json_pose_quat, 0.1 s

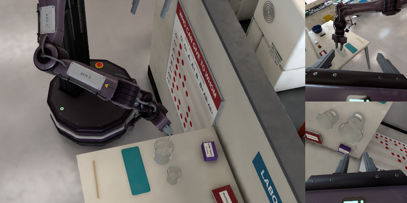R 616 -368 957, 40 26 -88, -87 41 -28, 37. L 382 -119 1194, 18 -88 -44, -95 -5 -30, 110. Camera 857 -1054 2200, -23 51 -83, 87 50 7
{"right": {"position": [0.616, -0.368, 0.957], "rotation": [0.248, -0.544, 0.801, -0.004], "gripper": 0.037}, "left": {"position": [0.382, -0.119, 1.194], "rotation": [0.259, 0.556, -0.639, 0.463], "gripper": 0.110}}

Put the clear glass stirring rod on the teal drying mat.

{"right": {"position": [0.625, -0.364, 0.939], "rotation": [0.246, -0.542, 0.804, -0.008]}, "left": {"position": [0.383, -0.119, 1.194], "rotation": [0.259, 0.556, -0.639, 0.464]}}
